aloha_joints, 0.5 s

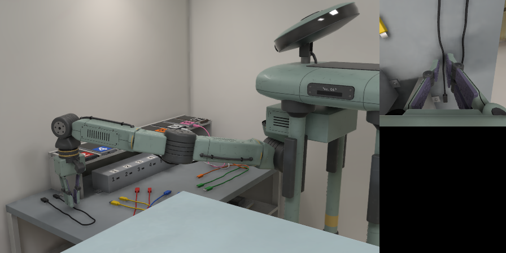R joints -70 101 92 44 -99 -97 31, 687 505 29, 0 0 -100, 10 99 0, 14. Torso joints 587. Base. Camera -461 1153 570, 67 -70 -23, -73 -69 -2
[-1.221, 1.770, 1.601, 0.767, -1.732, -1.694, 0.550, 0.12, 0.587, 0.000, 0.000, 0.000]

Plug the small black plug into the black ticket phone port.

[-1.231, 1.751, 1.599, 0.789, -1.719, -1.677, 0.540, 0.06, 0.587, 0.000, 0.000, 0.000]
